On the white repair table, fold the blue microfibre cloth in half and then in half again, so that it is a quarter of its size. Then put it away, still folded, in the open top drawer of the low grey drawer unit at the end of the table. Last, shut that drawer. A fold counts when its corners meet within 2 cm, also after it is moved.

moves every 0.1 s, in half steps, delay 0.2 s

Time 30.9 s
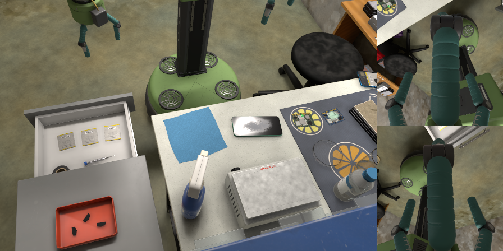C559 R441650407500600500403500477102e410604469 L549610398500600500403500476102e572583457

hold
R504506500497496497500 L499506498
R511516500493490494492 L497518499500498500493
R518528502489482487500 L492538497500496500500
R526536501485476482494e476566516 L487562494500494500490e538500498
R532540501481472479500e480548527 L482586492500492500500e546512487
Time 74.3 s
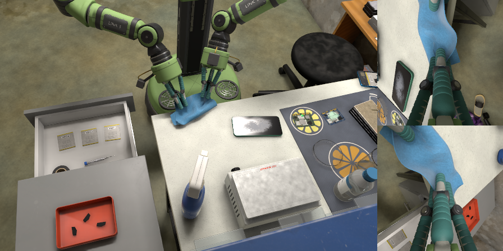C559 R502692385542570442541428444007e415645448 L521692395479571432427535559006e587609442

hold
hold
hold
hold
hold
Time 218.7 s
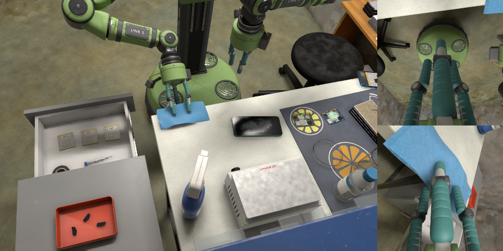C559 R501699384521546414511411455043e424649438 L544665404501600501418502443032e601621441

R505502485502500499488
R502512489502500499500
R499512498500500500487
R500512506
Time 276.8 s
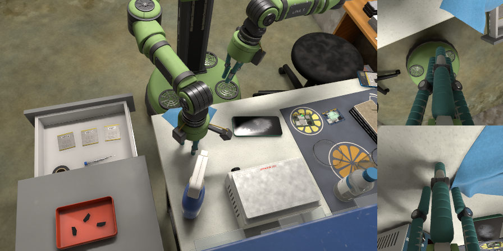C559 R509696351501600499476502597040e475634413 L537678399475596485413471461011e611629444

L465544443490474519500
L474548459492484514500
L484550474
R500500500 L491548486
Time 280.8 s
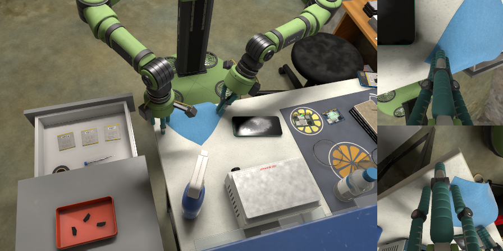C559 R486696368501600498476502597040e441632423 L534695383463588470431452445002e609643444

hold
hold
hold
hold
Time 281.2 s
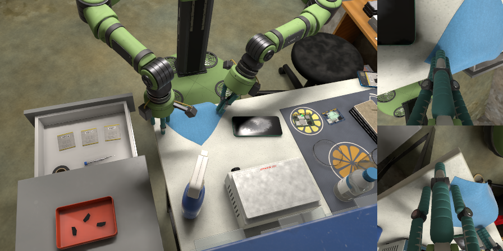C559 R486696368501600498476502597040e441632423 L534695383463588470431452445002e609643444

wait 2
R499494498
R498480501
R495464504
R493452509500502500500
R484444521500512500500
R477442535502524499503
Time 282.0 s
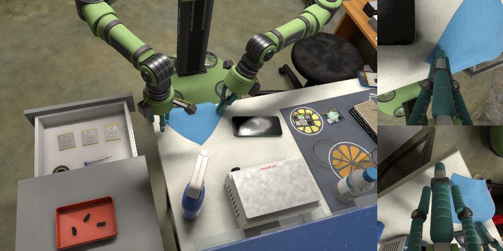C559 R486693369501600498477502597040e440630423 L534695383463588470431452445002e609643444

R469442548503534501500
R464444557503538501504
R463444559503540501500
R463444559502540499500
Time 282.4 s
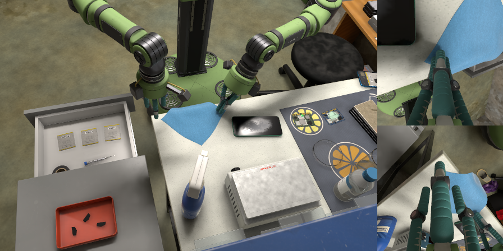C559 R481681376500600498492502600044e434626427 L534695382463588470431452445002e609643444

R464446557504538499500
R465450554504536499500
R473460542503528501500
R481472529503520501500
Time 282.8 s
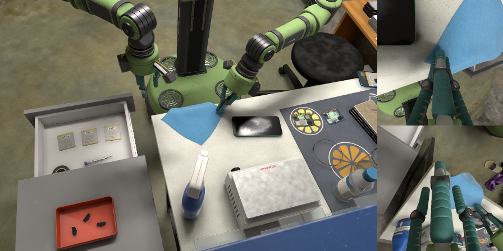C559 R474670387501600499516501599044e425624435 L534695383463588470431452445002e609643444

R490486514503510501500
hold
hold
hold
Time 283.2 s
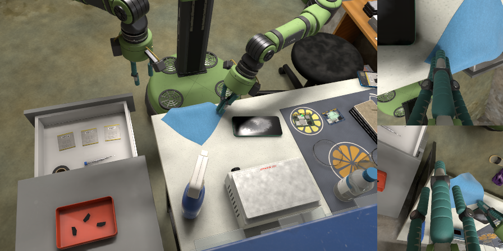C559 R471665392500600500528500596044e421623439 L534695383463588470431452445002e609643444

hold
hold
R501502497
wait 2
R501502497
R504504499501500497500
R510506503502500495500
R515508507505498492500
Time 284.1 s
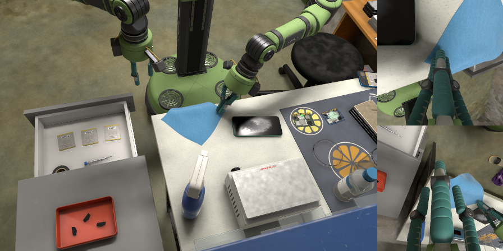C559 R471665392500600500528500596044e421623439 L534695383463588470431452445002e609643444

R521510511508496486500
R527512513511496483500
R532514518511496479500
R538514522513496473500
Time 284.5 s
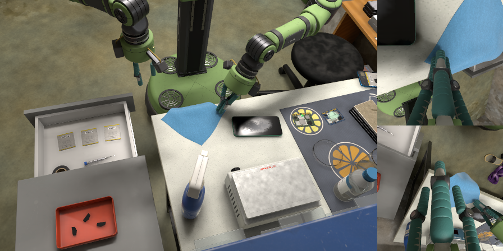C559 R474667393505600503527496596044e421623439 L534695382463588470431452445002e609643444

R544514526514494469500
R549510526517496466500e493524505
R554506529518496463500e493528505
R554500531520498458500e493530505
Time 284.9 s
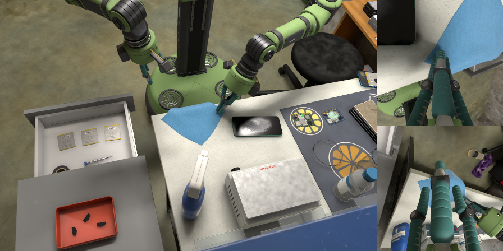C559 R480669397520597511522485596044e420626440 L534695382463588470431452445002e609643444

R556494530522500455500e489530511
R556486528522504451500e488532513 Le501504502
R559476527522506447500e487532516 Le500498500
R560462522524510444500e487530518
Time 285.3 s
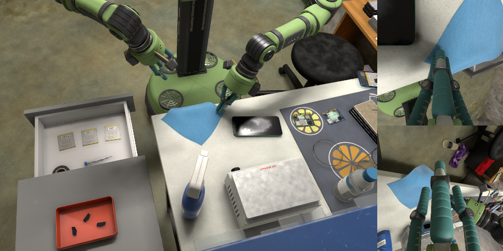C559 R490669403544587522515469594044e419631441 L534695382463588470431452445002e609643444

R560448518526514439500e486526520
R557432510531520435500e485526523
R554420501535526433500e487526522
R547410489537530435500e487520522
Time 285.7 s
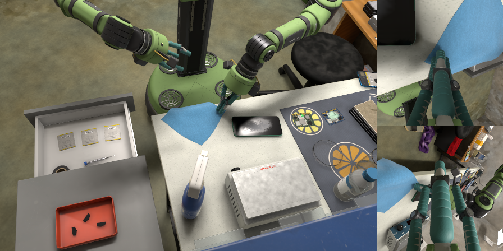C559 R500664407568567529507454589044e417636444 L534695383463588470431452445002e609642444

R538406475540532438500
R527404460546536440500
R516408447551538444500
R507416433555542449500
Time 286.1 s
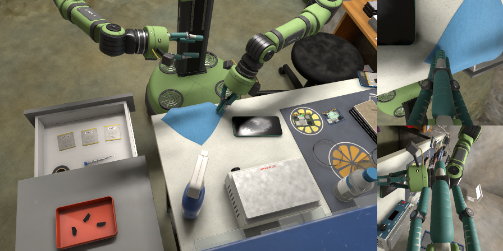C559 R510649407593527526497436577044e415640448 L534695382463588470431452445002e609642444

R495428419561544453500
R485446405568548459500
R475466396573552466500e490492514
R469488396578552475500e487484518
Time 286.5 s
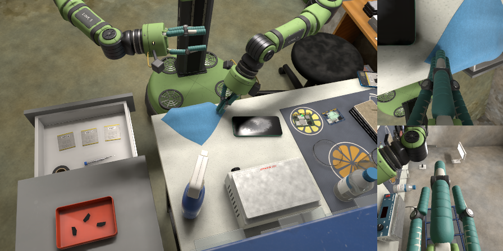C559 R512631395599484499487415551044e413642451 L534695383463588470431452445002e609642444

R464512407578552485500e486480520
R460532423577548494500e485478523
R460546445574544502500e484476525
R458556463571542507500
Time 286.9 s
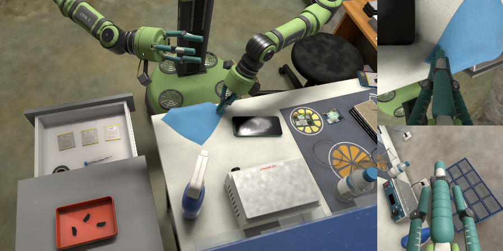C559 R506627377588477458480403512044e411640454 L534695382463588470431452445002e609642444

R454564481568540510500
R452572497567538513500
R450578510567536513500
R450582519569534512500
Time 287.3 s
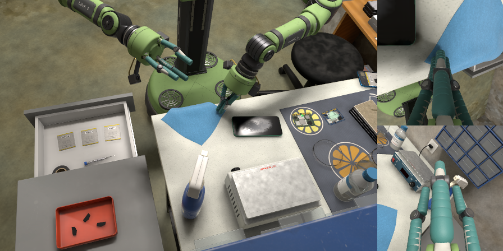C559 R499637369573504431480406473044e409635458 L534695382463588470431452445002e609642444

R449582524568534510500
R449580528569536508500
R451576529570538503500
R456570530569540502500
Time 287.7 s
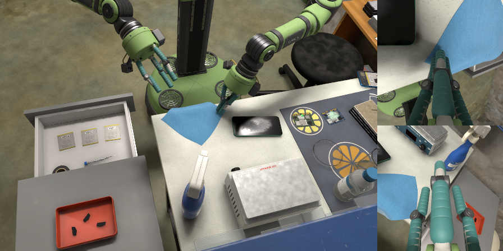C559 R489651372555540427476423440044e407633461 L534695382463588470431452445002e609642444

R459562528568542500500e513498472 Le502502499
R466552528566544500500e516496462
R471540526563544502500e520494456
R476532526559544503500e523492455 Le500502500
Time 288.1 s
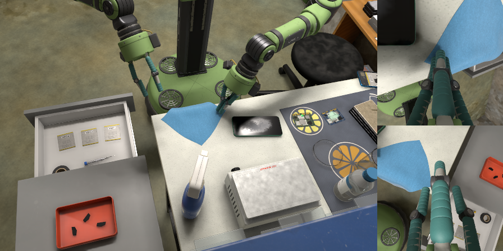C559 R481664378538570440459454421044e408633459 L534695382463588470431452445002e609642444

R480522525553544505500e527492453
R481512524550542507500e529488457
R485504523546540508500e530484456
R487498522540536510500e526484462
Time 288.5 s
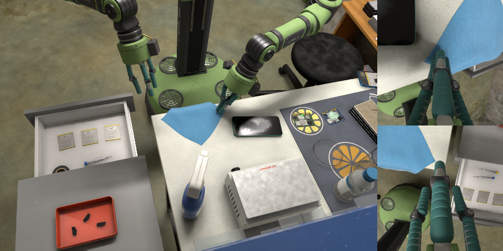C559 R476670383524589461437484424044e412632451 L534695383463588470431452445002e609642444

R487492522535534512500e527484464
R488488519530530512500e525484469
R489486517526526512500e522480474
R490484514521522511500
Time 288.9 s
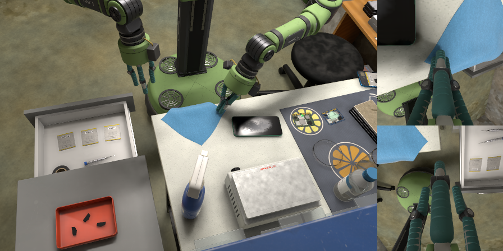C559 R474670387513597480422498437044e417629444 L534695382463588470431452445002e609642444

R492484514517518511500
R495488510512514508500
R497492508509510507500
R497494503506508504500
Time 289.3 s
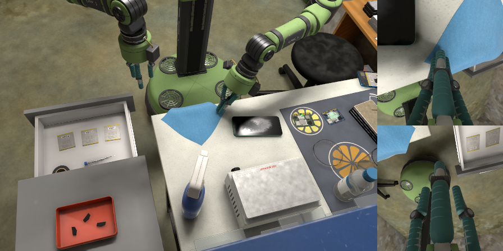C559 R472667391503600495412501452044e420626440 L534695382463588470431452445002e609642444

hold
hold
hold
R511506494500500500503
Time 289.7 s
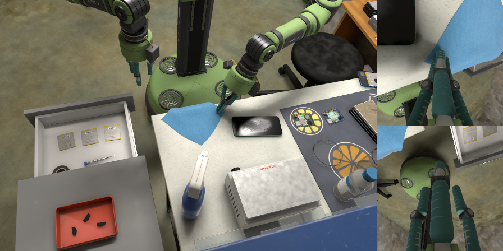C559 R471665392500600500410500457044e422625438 L534695382463588470431452445002e609642444

R524514489
R545526478
R565536469
R586546461e561504447
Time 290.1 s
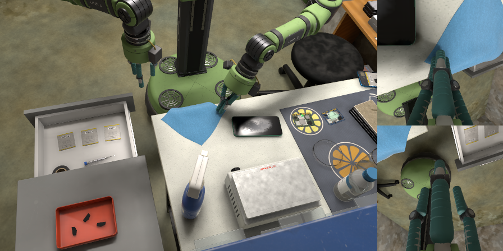C559 R473666391500600500410500457047e423625437 L534695382463588470431452445002e609642444

R596550455500500500504e574506442
R600554453e581508443
R600554453
R598554454
